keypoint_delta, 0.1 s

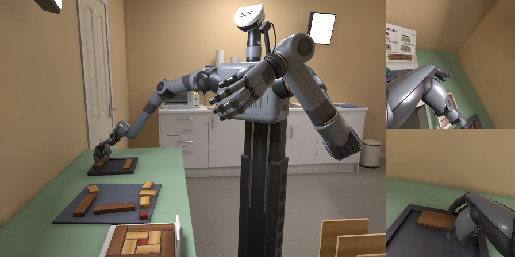R -513 489 1482, 1 87 -49, -99 7 9, 20, tips 16 22 123, 26 72 125, 6 45 63, -14 43 57. L 66 55 685, -83 43 34, 20 -35 92, 96, tips 17 13 122, 29 -106 123, 6 -107 125, -18 -107 121. Base. Camera 524, 0 20 98, 100 0 0

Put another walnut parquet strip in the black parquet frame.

R500500500504500500495501500t500499500i500501500m500500500r500500500 L500500500 B500500500
